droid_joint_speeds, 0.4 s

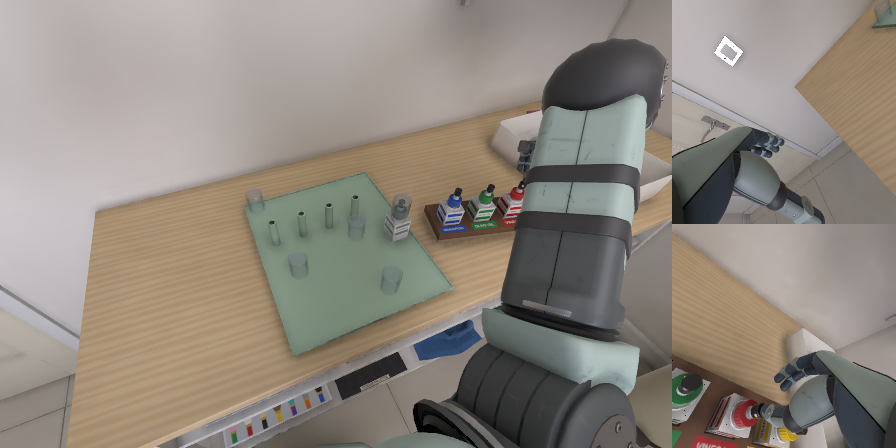R joints 139 37 -70 78 -38 -10 5, 356 -713 141, 0 0 -100, 70 -71 0, 27, tips 13 19 104, 20 59 105, 5 59 106, -8 34 55. L joints 158 -8 -42 124 -39 -5 -15, 457 325 204, 0 0 -100, -100 0 0, 81, tips 13 10 103, 18 -89 104, 3 -89 105, -11 -90 102. Torso joints 669. Base. Head -33 48. Camera 119 -44 599, 56 -36 -75, -54 -84 0

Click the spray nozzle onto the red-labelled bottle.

[-0.02, 0.02, 0.02, -0.01, 0.01, 0.03, 0.00, 0.66, 0.000, 0.000, 0.000, 0.000, 0.000, 0.000, 0.000, 0.000, 0.000, 0.000, 0.000, 0.000, 0.00, -0.01, 0.00, 0.00, 0.00, 0.00, 0.01, 0.00, 0.000, 0.000, 0.000, 0.000, 0.000, 0.000, 0.000, 0.000, 0.000, 0.000, 0.000, 0.000, 0.000, 0.000, 0.000, 0.000, 0.00, 0.00]
